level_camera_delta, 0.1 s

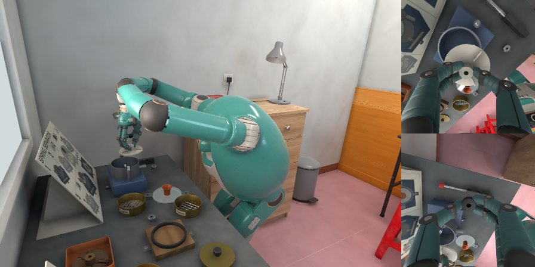R -331 406 1142, 0 100 1, 73 0 69, 17, tips 0 -18 145, 12 16 146, -12 15 146. L -281 389 965, 1 100 0, 54 0 84, 15, tips 0 15 144, 12 -16 146, -12 -17 146. Base. Camera 1348, 1 33 95, 100 -2 0

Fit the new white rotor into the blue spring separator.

R500500500500500500485t500519492i500481492m500486494 L477520494499498501485t500474486i500522490m500523490 B500500500
